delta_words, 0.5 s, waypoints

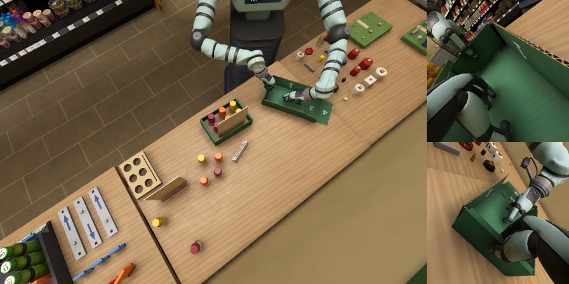R 230 906 613, -6 100 2, 90 6 -43, 0, tips 13 43 102, 13 60 104, 6 38 50. L 368 955 547, 0 100 -1, 96 0 -29, 28, tips 12 -11 90, 13 -66 91, 5 -36 63. Base. Camera 956, -6 95 32, 100 6 0

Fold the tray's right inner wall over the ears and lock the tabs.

R right 2 down 4 near 6 tipleft 1t504524486i504474490m500499504 L down 4 near 4 tipaway 0 close 1t502500500i500499501m500500499 B500500500
